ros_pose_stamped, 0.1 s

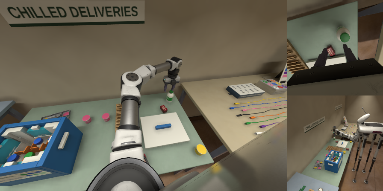R 708 -446 159, -1 2 -100, -22 -97 -2, 51. Base. Camera 246 -32 660, 66 -28 -70, -39 -92 0
pose: {position: {x: 0.7081, y: -0.4464, z: 0.1587}, orientation: {x: -0.994, y: 0.112, z: 0.003, w: 0.008}}
gripper: {position: 0.0507}
base: {forward: 0.0000, left: 0.0000, turn_left: 0.000}

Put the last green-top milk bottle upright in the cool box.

pose: {position: {x: 0.7156, y: -0.4799, z: 0.1477}, orientation: {x: -0.994, y: 0.112, z: 0.000, w: 0.006}}
base: {forward: -0.0001, left: 0.0002, turn_left: 0.000}
